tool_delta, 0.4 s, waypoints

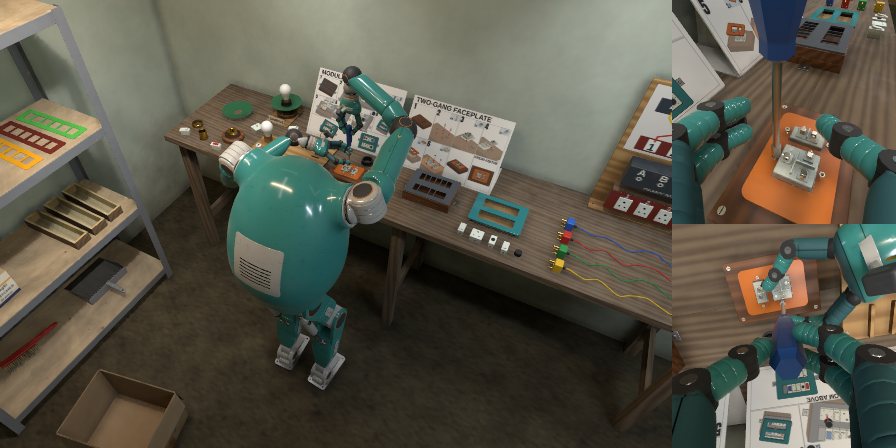R 50 1127 1551, -2 100 -1, -81 -1 58, 15, tips 0 -17 145, 12 14 146, -12 16 146. L 45 1256 1548, 94 33 -11, -12 1 -99, 49, tips 0 34 145, 12 -33 146, -12 -32 146. Base. Camera 2171, 0 73 68, 100 0 0

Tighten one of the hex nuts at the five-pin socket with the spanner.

R499499499503501397486t500512496i500493498m500488495 L500500500500500500499t500500500i500500500m500500500 B500500500
